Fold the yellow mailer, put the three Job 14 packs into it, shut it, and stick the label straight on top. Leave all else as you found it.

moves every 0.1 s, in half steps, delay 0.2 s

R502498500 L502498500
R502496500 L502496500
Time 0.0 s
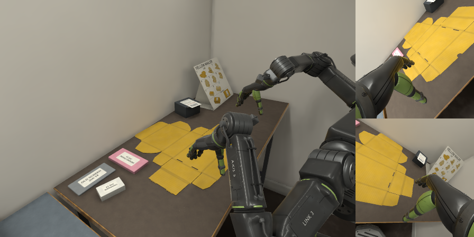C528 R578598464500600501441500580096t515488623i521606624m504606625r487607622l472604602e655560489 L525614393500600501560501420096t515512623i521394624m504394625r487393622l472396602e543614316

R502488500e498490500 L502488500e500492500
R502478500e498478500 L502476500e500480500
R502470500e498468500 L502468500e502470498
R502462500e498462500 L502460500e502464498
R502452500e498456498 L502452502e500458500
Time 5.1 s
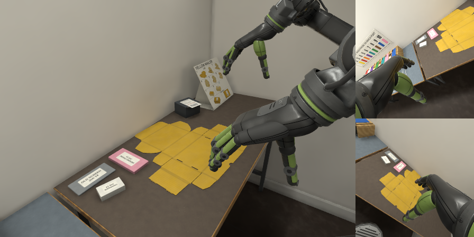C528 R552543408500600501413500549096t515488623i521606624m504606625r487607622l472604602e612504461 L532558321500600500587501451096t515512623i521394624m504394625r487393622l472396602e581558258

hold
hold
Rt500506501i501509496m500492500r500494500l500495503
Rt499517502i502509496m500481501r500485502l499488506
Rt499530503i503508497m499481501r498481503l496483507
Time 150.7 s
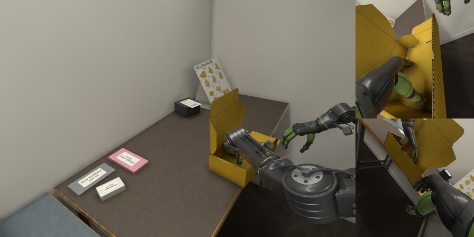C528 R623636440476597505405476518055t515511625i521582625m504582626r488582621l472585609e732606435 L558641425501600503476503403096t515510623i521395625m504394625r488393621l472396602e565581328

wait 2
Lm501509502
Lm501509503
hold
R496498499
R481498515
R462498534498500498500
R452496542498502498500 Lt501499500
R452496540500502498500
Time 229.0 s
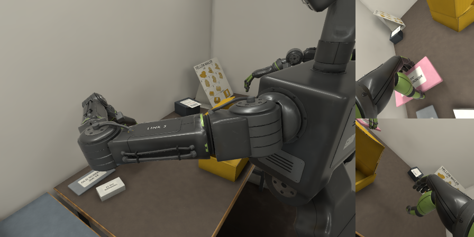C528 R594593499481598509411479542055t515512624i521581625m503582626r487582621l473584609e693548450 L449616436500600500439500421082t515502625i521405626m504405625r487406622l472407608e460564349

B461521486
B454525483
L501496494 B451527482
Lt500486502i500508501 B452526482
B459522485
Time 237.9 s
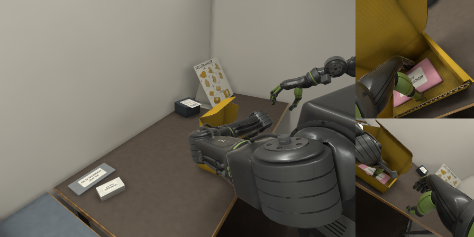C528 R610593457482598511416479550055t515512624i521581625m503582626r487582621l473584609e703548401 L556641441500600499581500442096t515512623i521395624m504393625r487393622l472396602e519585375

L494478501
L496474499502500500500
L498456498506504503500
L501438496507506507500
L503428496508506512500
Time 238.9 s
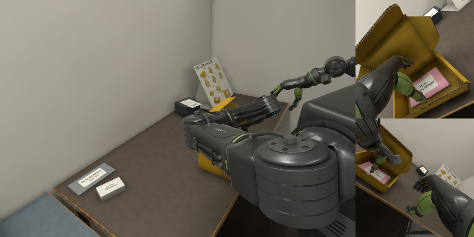C528 R610593457482598510416479550055t515512624i521581625m503582626r487582621l473584609e703548401 L557616434491599509574513434096t515512623i521395624m504393625r487393622l472396602e511573377

L477484400491486492500e461450493
L469494399490482490500e455448488
L460500404490480490500e456450484
L453502410490478490500e450464475
L438506424493478495500e448456471
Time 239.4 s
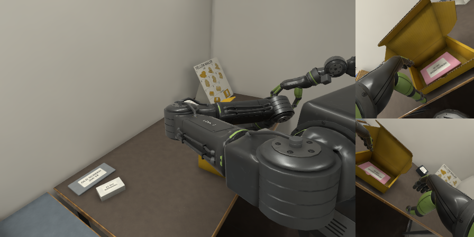C528 R610593457482598510416479550055t515512624i521581625m503582626r487582621l473584609e703549401 L552612410496600504580506441096t515512623i521395624m504393625r487393622l472396602e499560374

Re500498500 L424510438496480497500e444458462
L411516450496480499500e438480448
L405516461498480502500
L402520469500480502500
L403516477500484502500
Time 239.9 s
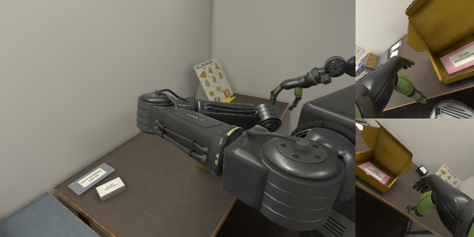C528 R610593457482598510416479550055t515512624i521581625m503582626r487582621l473584609e703549401 L533615393499600501590501457096t515512623i521395624m504393625r487393622l472396602e482553361

L402512493502494502500e444488423
L399510507501504504500e451480422
L400508515501508504500e459480424
L399506521503508505500
L399506523503508505500
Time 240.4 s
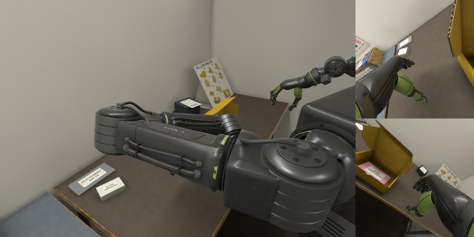C528 R610593457482598511416479550055t515512624i521581625m503582626r487582621l473584609e703548401 L502620392497600501592504462096t515512623i521395624m504393625r487393622l472396602e467550339

L399506523503510505500
L399506521503510505500
L399506521503508505500e488496453
L400506523503508505500e490494462
L400506523503508505500e495498473
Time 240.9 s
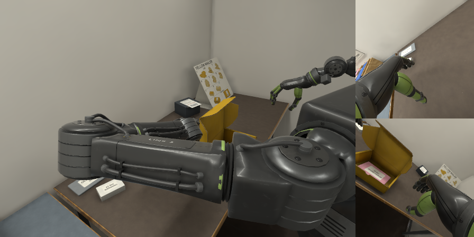C528 R610593457482598511416479550055t515512624i521581625m503582626r487582621l473584609e703548401 L477622398493600503589507455096t515512623i521395624m504393625r487393622l472396602e462549323

L400506525503508505500e496504479
L400506523503510505500e498506487
L399506523503510505500e499502494
L400506523505508505500e500508502
L400504525505508505500e502508513
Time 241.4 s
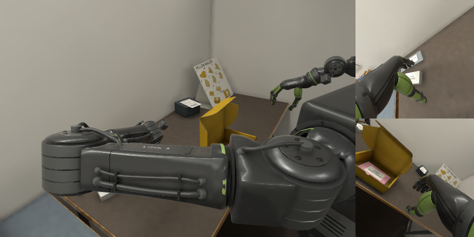C528 R610593457482598511416479550055t515512624i521581625m503582626r487582621l473584609e703548401 L449624405490599505584512447096t515512623i521395624m504393625r487393622l472396602e461550318

L400506525503508505500e502508521
L400506525503508505500e505510531
L408504524503508505500
L447500515
L483498505504502503500
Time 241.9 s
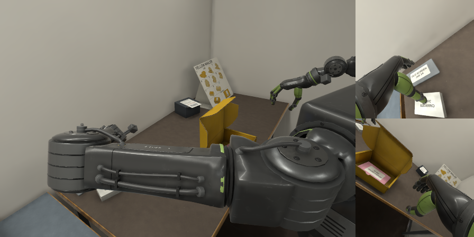C528 R610593457482598511416479550055t515512624i521581625m503582626r487582621l473584609e703548401 L421626411487599508579516441096t515512623i521395624m504393625r487393622l472396602e462552324

hold
hold
hold
hold
L504500503
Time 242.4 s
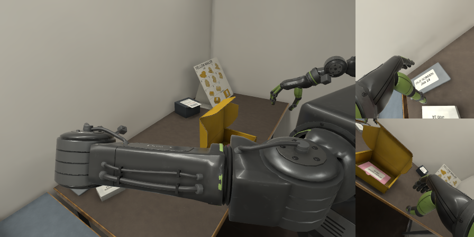C528 R610593457482598511416479550055t515512624i521581625m503582626r487582621l473584609e703548401 L416626412485598510578518440096t515512623i521395624m504393625r487393622l472396602e462553325

hold
L504498501
L502498498
hold
hold
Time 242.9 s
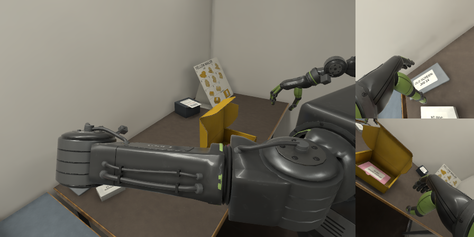C528 R610593457482598511416479550055t515512624i521581625m503582626r487582621l473584609e703548401 L417626413485598510578518440096t515512623i521395624m504393625r487393622l472396602e462553325

L493518503495500493500
L486536508492500488500
L484540511490500488500
L486538512492500488500
L493534507494500491500
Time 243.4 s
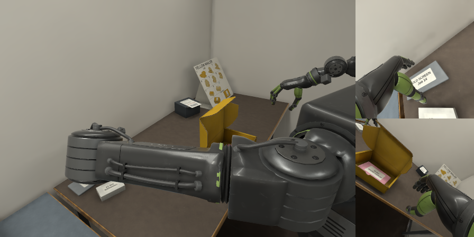C528 R610593457482598511416479550055t515512624i521581625m503582626r487582621l473584609e703548401 L414633415493600505579509439096t515512623i521395624m504393625r487393622l472396602e465557332

L498530502497500495500
L498528498497500495500
L498528498497498495500
L500516498
L503508496
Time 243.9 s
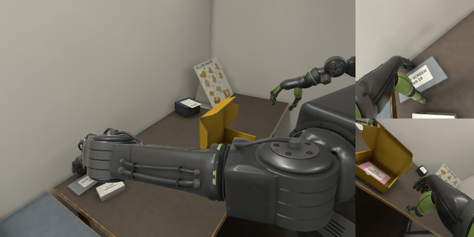C528 R610593457482598511416479550055t515512624i521581625m503582626r487582621l473584609e703548401 L413642416500600501580501440096t515512623i521395624m504394625r487393622l472396602e468565339

Lm501500501
hold
Lt500496501i500505501m501506501r500505500l500503502
L503502496
L503500496t500495501i500507501m500506500r500505500l500504502
Lt500493500i500505500r500505500l500504502
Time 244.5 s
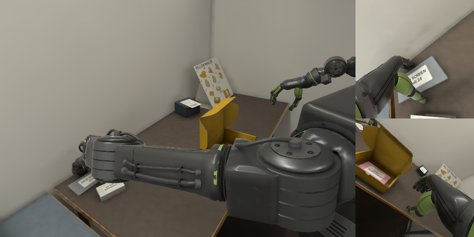C528 R610593457482598511416479550055t515512624i521581625m503582626r487582621l473584609e703548401 L413642416499600501580502440096t515510624i521398625m504395625r487396622l472397603e469565339

Lt500494500i500505500m500506500r500505500
L505498495t500494500i500504500m500507501r500505500l500500501
Lt500494500i500505500m500507501r500505500
Lt500493500i500505500m500506501r500505500l500502501
Lt500498500i500499500m500506500r500505500l500504502
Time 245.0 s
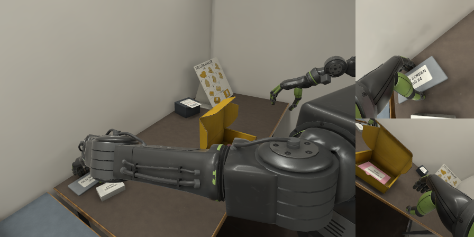C528 R610593457482598511416479550055t515512624i521581625m503582626r487582621l473584609e703548401 L413642416500600500580501440084t515502624i521405625m504400625r488404622l472401605e468564339

Li500499500r500505500l500505502
Lr500500501l500505502
Lm500506501r500499500
Ll500509502
Lm500506500
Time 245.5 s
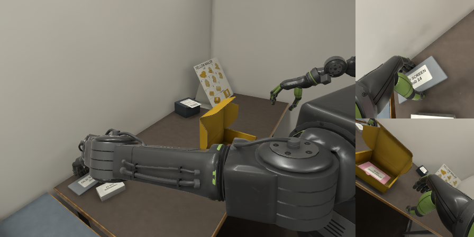C528 R610593457482598511416479550055t515512624i521581625m503582626r487582621l473584609e703548401 L413642416500600500580501440082t515501624i521405625m504404625r487407622l472407608e468564339

Lm500505500
L500492498m500505500l500504500
L500482498t500491501i500504501m500501501r500501500l500494499
L500462498t500484501i500507501m500502500r500502500
L503444496502500502500t500478500i500510501m500504500r500503500e486462485
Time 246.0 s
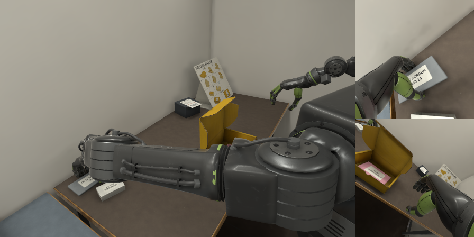C528 R610593457482598511416479550055t515512624i521581625m503582626r487582621l473584609e703548401 L413641416500600500580500440080t515501624i521405625m504407625r487406621l472417610e468563339

L507430493508500512500t500480500m500506500e480444462
L512424488516500523500t500482500r500503500e476440443
L517424487519502528500i500511501m500507500r500503500
L518426491520502526500
L511454494514500515500
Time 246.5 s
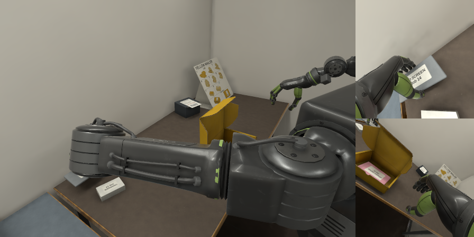C528 R610593457482598511416479550055t515512624i521581625m503582626r487582621l473584609e703547401 L414625414487599508579515440077t515498624i521406626m504405626r487408621l472409609e463550326

L504484499
L500498500500500500500
hold
L509498497
L545496488496500497500
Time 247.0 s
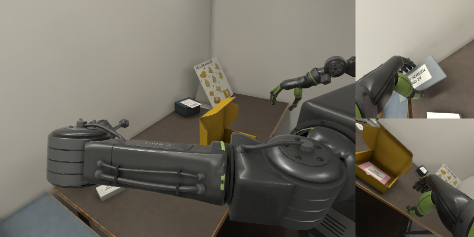C528 R610593457482598511416479550055t515512624i521581625m503582626r487582621l473584609e703548401 L416617414478596516577527442077t515498624i521406626m504405626r487409621l472409609e462549322

L583496480495500493500e497484481
L599494479495500493500
L603496478495500493500
L601496477494500491500t501482500i499511501r500502501
L601498477494500491500
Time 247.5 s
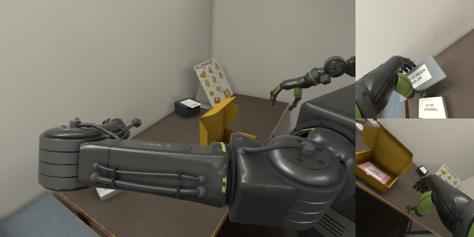C528 R610593457482598511416479550055t515512624i521581625m503582626r487582621l473584609e703548401 L433616410481597513577523441077t515498624i521406626m504405626r487409621l472409609e461547317

L601496479494500491500e501488504
L603496478494500491500e503486515
L603496478493500493500
L601496477493500493500
L601496477494500491500
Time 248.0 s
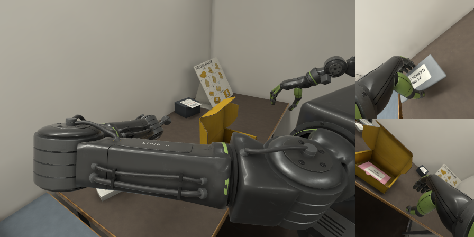C528 R610593457482598511416479550055t515512624i521581625m503582626r487582621l473584609e703548401 L464616404489599507579513440077t516498624i521406626m504405626r487410622l472409609e461544318

L601496477494500491500e511492543
L601498477494500491500e514492549
L599496479493500493500e513496551
L599496479493500493500e518498558
L601496477494500491500e523500563
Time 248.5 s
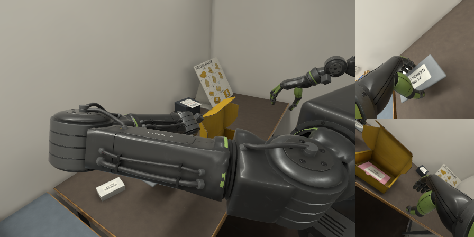C528 R610593457482598511416479550055t515512624i521581625m503582626r487582621l473584609e703548401 L490616398495600502580505440077t516498624i521406626m504405626r487411622l472409609e464543329

L601498477494500491500e529502568
L598496483493500493500e537502576
L596494495495502493500e541506576
L592492510497508493500e548504573
L587490527501514496500e551500570
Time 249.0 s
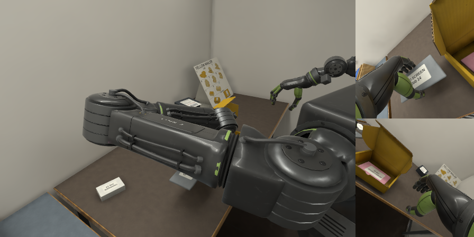C528 R610593457482598511416479550055t515512624i521581625m503582626r487582621l473584609e703548401 L518615394502600497580496439077t516498624i521406626m504405626r487411622l472409609e473544348

L584488543502520498500e553498566
L580488555502522498500e558498561
L577490560504520499500t499482500e557498555
L570492565509514506500e567500557
L559494569516506513500e577496556
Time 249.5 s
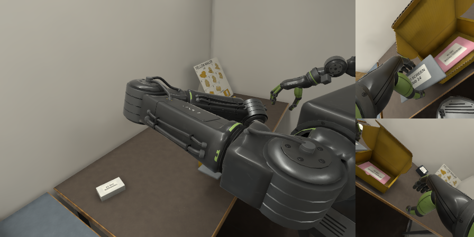C528 R610593457482598511416479550055t515512624i521581625m503582626r487582621l473584609e703548401 L544612407504600497568495427077t516498624i521406626m504406626r487411622l472409609e488544366

L552498576523500520500
L545500579526498525500e593526551
Re498496500 L545502581528496525500e586552542
Re500498500 L537506576525494521500e576570530
L511524555509486506500e539580511
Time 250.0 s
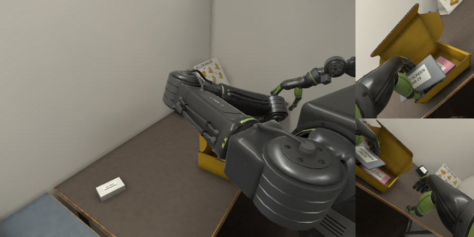C528 R610593457482598511416479550055t515512624i521581625m503582626r487582621l473584609e703548401 L557612426488598513566518427077t514498624i521406626m504406626r487411622l472409609e511549380

L480542531492480488500e499586492
L466552520485478481500t501482500e487584483
L467558516483480479500e493566484
L478566508483484479500e500552488
L491566503487488481500
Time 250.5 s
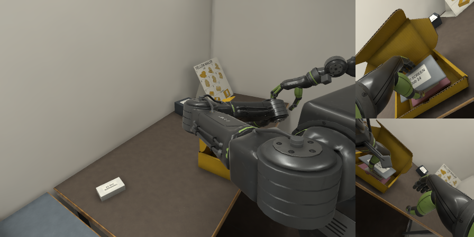C528 R610593457482598511416479550055t515512624i521581625m503582626r487582621l473584609e703548401 L556622439489599509577514438077t515498624i521406626m504406626r487411622l472409609e514569379

L498548500492494488500
L500524498e505526493
L498514498e505524493
L498514498502500500500e505520493
L499508496t501483500m500505500r500501500
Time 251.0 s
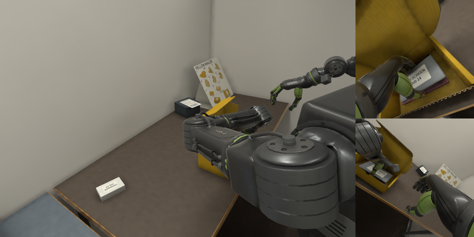C528 R610593457482598511416479550055t515512624i521581625m503582626r487582621l473584609e703548401 L555636440500600499582500443074t515496625i521407626m504407625r487411622l472409609e515578377

Lt501483499i500508500m500505500l500501500
L496510497m500506500
Lr500501500
Lt501488500i500505500m500504500
L496504497t500496500i500502500m500501500
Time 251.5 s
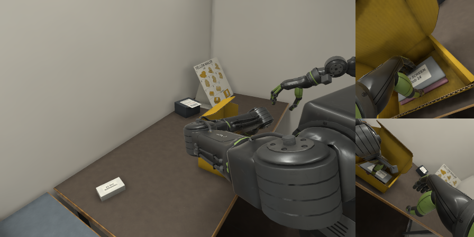C528 R610593457482598511416479550055t515512624i521581625m503582626r487582621l473584609e703548401 L555636440499600501582502443070t515494625i520410626m504407625r487412622l472411609e516579377

L496500497t500501500i500499500m500499500r500498500l500499500
L496498497t500503500i500497500m500497500r500496500l501500500
Lt500505500i500494500m500494500r500494500l501497499
L498490498t500512500i500492501m500490500r500489500l500490496
L496482497t500510500i501491500l499491496
L496478497i501492498m500498500l499493497
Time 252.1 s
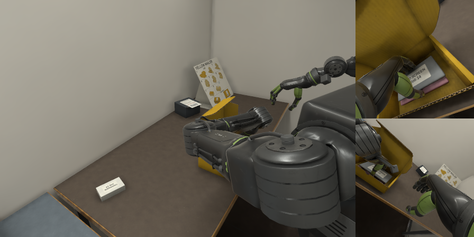C528 R610593457482598511416479550055t515512624i521581625m503582626r487582621l473584609e703548401 L555635440500600500582500443083t515500625i520404626m504401625r487405622l473407607e515579377

L498472498502500500500i501499499
L503446496506508509500l500499500
L506422489511514516500
L515424460512518514500i500497499e483462505
L518442430507518507500e474474497
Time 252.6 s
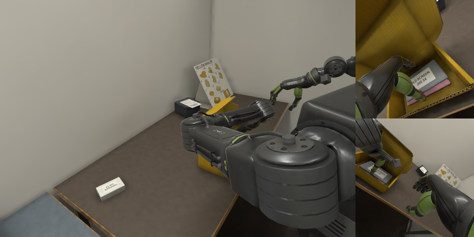C528 R610593457482598511416479550055t515512624i521581625m503582626r487582621l473584609e703548401 L555623439494600505579508439091t515507625i521403627m504399625r487400622l472400605e513573378

L505462416500504500500e471492491
L488476408497488495500e471480493
L476488404493480493500e465456494
L466496405492478490500e461442491
L455500407490476490500e458450484
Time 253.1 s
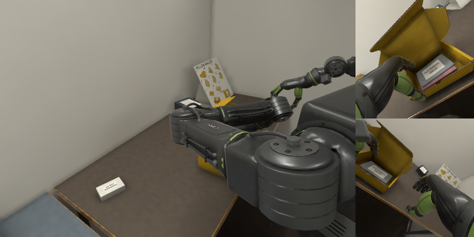C528 R610593457482598511416479550055t515512624i521581625m503582626r487582621l473584609e703548401 L554613417493600507579510439091t515507625i521403627m504399625r487400622l473401605e504566376

L448504416491478492500e452470475
L435508432493484495500e438488461
L422512448494488497500e428500447
L410516456496490497500e426496436
L405518463498492498500
